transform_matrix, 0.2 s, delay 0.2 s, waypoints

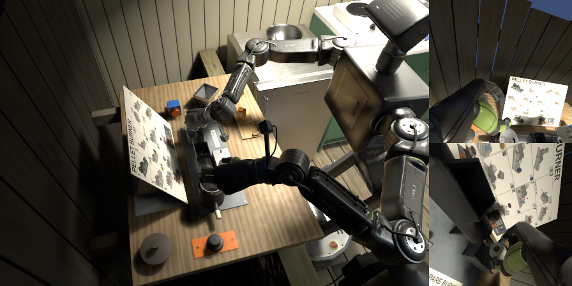R 625 -155 91, 4 -56 -82, 100 10 -1, 20, tips 17 22 124, 16 70 126, 6 45 63, -10 43 56, -22 41 51. L 591 227 339, 28 -71 -64, -93 -37 0, 46, tips 15 -16 124, 23 -77 126, 6 -78 125, -10 -40 66, -22 -39 60. Base. Camera 651 668 970, -8 -63 -77, -99 14 0
right matrix: -0.088 0.995 0.043 0.625 0.820 0.097 -0.565 -0.155 -0.566 -0.014 -0.824 0.091; gripper: 0.020; thumb: 0.017 0.022 0.124; index: 0.016 0.070 0.126; middle: 0.006 0.045 0.063; ring: -0.010 0.043 0.056; little: -0.022 0.041 0.051
left matrix: 0.240 -0.930 0.280 0.591 -0.598 -0.369 -0.712 0.227 0.765 0.003 -0.644 0.339; gripper: 0.046; thumb: 0.015 -0.016 0.124; index: 0.023 -0.077 0.126; middle: 0.006 -0.078 0.125; ring: -0.010 -0.040 0.066; little: -0.022 -0.039 0.060
base: 0.000 0.000 0.000

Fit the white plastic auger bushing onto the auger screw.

right matrix: -0.084 0.995 0.049 0.625 0.817 0.097 -0.569 -0.150 -0.571 -0.008 -0.821 0.079; gripper: 0.005; thumb: 0.018 0.046 0.118; index: 0.018 0.046 0.118; middle: 0.006 0.044 0.064; little: -0.021 0.041 0.051
left matrix: 0.237 -0.931 0.279 0.591 -0.599 -0.366 -0.712 0.227 0.764 0.002 -0.645 0.339; gripper: 0.047; index: 0.024 -0.078 0.125; ring: -0.010 -0.040 0.065; little: -0.021 -0.039 0.058
